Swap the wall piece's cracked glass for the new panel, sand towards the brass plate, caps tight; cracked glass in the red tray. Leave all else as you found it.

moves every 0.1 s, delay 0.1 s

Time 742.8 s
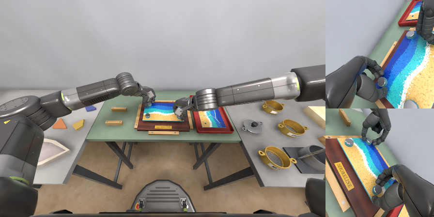C550 R523615335500600500454500589031t515524624i524570625m507570626r490541566l479539559e603532292 L481615357500600500450500413031t515476624i524430625m506431625r490460566l479461560e399566297 E500546

Rt500503500i500497500m500496500 Lt500497500i500503500m500503500
Rt500505500i500495500m500494500 Lt500495500i500504500m500505500
Rt500505500 Li500504500
R499499499500501500500t500505500i500495500m500494500 Lt500496500i500504500m500505500
R499499499500502500500t500504500i500495500m500499500 L500499500500502500500t500496500i500504500m500505500
R500499499500504500500t500499500i500495500 L500499500500504500500t500501500i500504500m500502500
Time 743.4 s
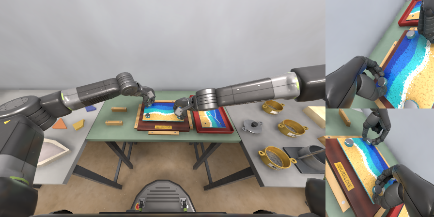C550 R523615335500600500454500589021t515529624i524565625m507565626r490541566l479539559e602532292 L481615357500600500450500413022t515472624i524435625m506435625r490460566l479461560e399566297 E500546

R500499499500510500500t500504499i500498500m499496499 L500498499500510500500i500505500m500499500
R500499499500517500500t501512496i499495498m499491497r500500498l500501498 L500499499500517500500t500497499i499500500m500502499
R500499499500523500500t502514496r500500497l501500497e485502510 L500499499500524500500t501488498i499504499m500506498r500500499l500500499
R500499499500528500500t502516496i499494498l501501497 L500499499500528500500t501482495i499507497m500509496r500500497l500500497
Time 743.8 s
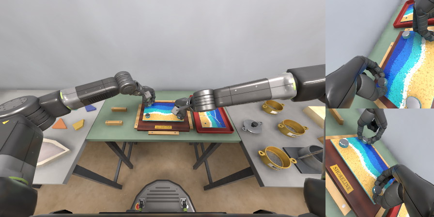C550 R522615335500600500466500594019t514529624i524563626m506563626r490541565l479539559e601533293 L481615357500600500439500421021t515473625i524438626m506436626r490460566l479461560e399566296 E500546

R500499499500530499500t502515496i499493498m500492497r500500497l501501497 L500498499500529499500t501485496m500507498
R500499499500530499500r500500497 L500498499500530499500t500484495i499508497m500508497r500500497
R500499499501530499500t502517495i498491497m500491496l500500498e474501514 L500498499500530500500r500500497l501499497
R500498499501530500500t502515495i498493497m500492496r500500497l500500498 L501498499500530500500
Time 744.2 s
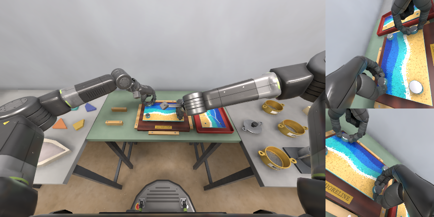C550 R523615335500600500504500600017t515530624i524562625m506563626r490541562l479540555e593535299 L481615357500600500414500449017t516470624i524438625m506438625r490460563l479461557e399567297 E500546

R500498499500530500500l500500498e472501512 L501498499500531500500r500500497
R500498499500530500500r500501497l500501498 L501498499501531500500r500500497l500500498
R501498499500530499500 L501498499501531500500l500500498
R501498499500530499500e476506509 L501499499500530500500t499483495m500509496r500499497l500500498
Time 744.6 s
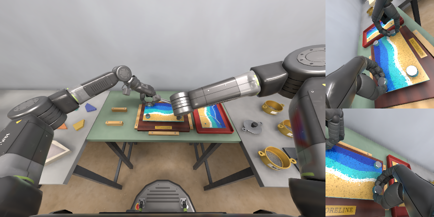C550 R523616335500600500544500590017t515530624i524562625m507563625r490541559l479540553e584536303 L481616357500600499401500488017t516470624i524438625m506438625r490460560l479460554e405569299 E500546

R501498499500529500500i499493498r499501498l500501499 L501498499500530500500t499484495i498507498l500499498
R501498499500530500500 L501498499500530500500t499482494i498508498
R501498499500530500500 L501498499501530500500t500480493i498509497m499510496r499499499
R501498499500530500500e480505505 L501498499501530500500t500478492i498511496m499511495l500499499
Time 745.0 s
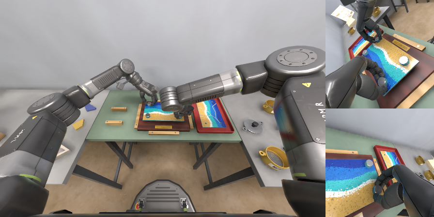C550 R523615334500600500576500565017t514530624i524562625m507563625r490542556l478542551e575538306 L481615356501600499404501529017t516470624i524438625m507438625r491459557l479459552e415569304 E500546

R501498498500529500500t504516495i498493498r500501499 L501498499501530501500r499498499
R501498498500527499500t505518495i498492498m499489496 L501498499500528501500
R500498498500518500500t506520493i498491497m499488495 L501498499500518501500
R500499499500508500500t506518494m499491496 L501498499500508501500
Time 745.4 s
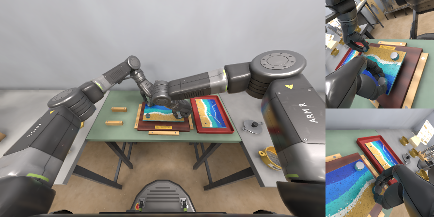C550 R523615334500600500595500531017t512531624i524562625m507562625r490543556l478542551e569541308 L481615357501600500423501564017t517470624i523438625m506438625r490458556l478458551e428567308 E500546

R500499499500500500500t508520494i497490497m499490496 L500499498500500500500
Lt497478492
hold
Ri498489496
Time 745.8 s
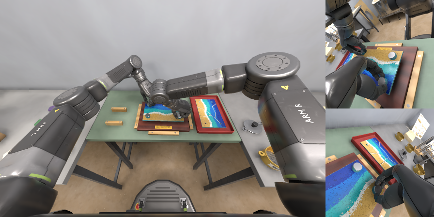C550 R522615334500600500597500526016t512531624i524563625m506562625r490543556l478542551e568541308 L481615356501600499426501568017t517470624i523438625m506439625r490457556l478458551e430567308 E500546

hold
Rt508518494m500491496 Lt498480493i499509497m500510496
Rt503508498i499495499m500496499 L501498499t499491498i500504499m500504499
Rt499500500i500501500m500501500 Lt500501500i500499500m500499500
Rt500499500i500502500
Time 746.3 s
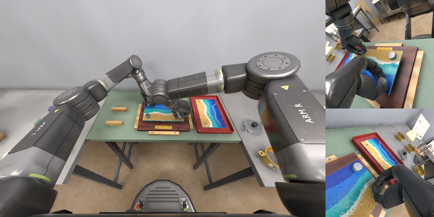C550 R522615334500600500597500526016t512531624i524563625m506562625r490543556l478542551e568541308 L481615356501600499426501567017t516470624i524438625m506438625r490457556l478458551e430567308 E500546

R501498499t500499500i500502500m500502500 Lt500501500i499498500m500498500
R501493499t501498500i499502500m500502500 L500491498t499501500i500498500m500498500
R501485499t501497500i499504500m500504500 L500481498t499503500i500496500m500496500
R502476499501497499500t502490500i500509500m500509500r500500503l501498502 L497472497501494498500t499509499i500491500m500490500r500500503l500502504
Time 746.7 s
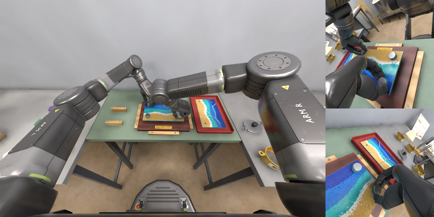C550 R523614334500600500597500526021t512529624i524566625m506565626r490543556l478542551e568541308 L481614356501600499426501568022t517473625i523436625m506436625r490457556l478458551e430566309 E500546

R505470498503494498500t502486500i500513500m500514500r500499504l501498503e502470493 L492469495502486495500t499514500i500486500m500485500r500501504l500501503
R509470499506487497500t502483500i500516500m500516500r500498507l501498506e504457488 L485472492502478492500t499516500i500484500m500483500r500502507l501502506
R513475500508481495500i500511500r500499504l500499505e508456485 L482477490503472489500r500501504l500500503
R517481500509477494500r500500504e515467485 L480482489503469488500t500506500i500494500r500499504l500500503
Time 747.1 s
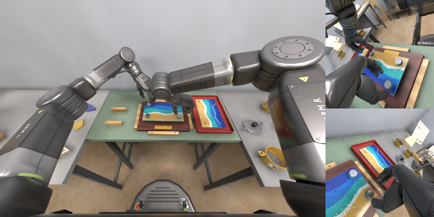C550 R524604335502600504594497534048t514516624i523579625m506578626r490541560l479540554e569530305 L478603355506600502417504555048t515485625i524422625m506422625r490459560l478460554e418565306 E500546

R518484500510476494500t501498500r500500502l500500502 L481484489503469488500m501498500r500500502l500500502
R519484500510475494500r500500502l500500502 L482485489503469488500i500499500r500500502e447507462
R520484500510475494500r500500502e532491486 L483485489504469488500e450504459
R521484500510475494500r500500502e535493484 L483484489504469488500r500501501l501500501e454501457
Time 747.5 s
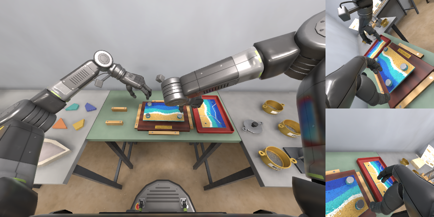C550 R531598336507598518578483561060t515509624i523584625m506584626r490541564l478539558e577519300 L471597352519597512403517516060t515491624i524416625m506416625r490459564l478460558e395569293 E500546

R520485500511475494500r500499501e536493481 L483485489503469488500r500501501e460499457
R520484500511476494500r500499501e538493477 L483484490503469488500l501501501e465494457
R519484500510476495500e547504475 L483485489504469488500r500500501
R520484501510476495500e555518472 L484485489504469488500
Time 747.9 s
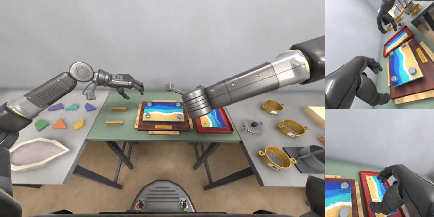C550 R539591337506594535551467580060t515509624i523584625m506584626r490540566l478539559e591516292 L464591349526593526408532476061t515491624i524416625m507416625r490460565l479460559e379568276 E500546

R521485501510475494500e561529466 L485485489503469488500e479493463
R521485500511475494500e562535458 L485485489503469488500e485502468
R520485500511476495500e558539451 L486485489503470488500e490508474
R519485501510477495500e550541447 L485485490504470489500
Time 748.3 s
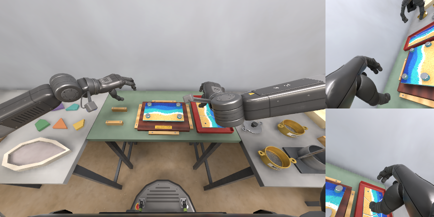C550 R546585338500588547519453586060t515509624i523584625m506584626r490540566l478539559e614526279 L457586346526587542432547444061t515491624i524416625m507416625r490460566l479461559e370566262 E500546

R518485501510478495500e543538444 L485485491504470489500
R516487501509480496500e531533449 L486486492504473490500
R513490501507484497500e521524459 L489489494503478491500
R508494502504490498500e512516475 L492492497502485494500
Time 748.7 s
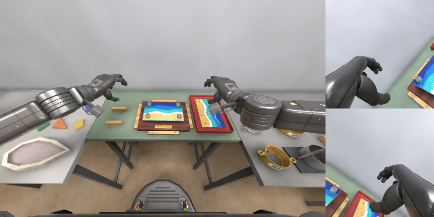C550 R552579339490581557491442581060t515509624i523584625m506584626r490540566l478539559e630540259 L451580342520581555465558427061t515491624i524416625m507416625r490460566l479461559e368569256 E500546

R503497501502495499500e504507489
hold
hold
hold
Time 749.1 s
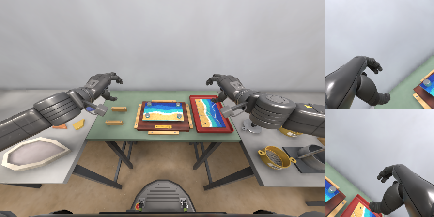C550 R554578339487579559482439577060t515509624i523584625m506584626r490540566l478539559e633544252 L449578342517579559478561424061t515491624i524416625m507416625r490460566l479461559e368570257 E500546

hold
hold
R500500501 L500500501
hold
R500500501
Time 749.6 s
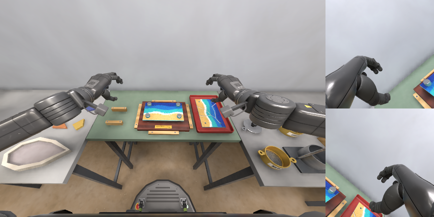C550 R554578339487579559482439577060t515509624i523584625m506584626r490540566l478539559e633544253 L449578342516579559478561424061t515491624i524416625m507416625r490460566l479461559e368570257 E500546

hold
hold
hold
hold
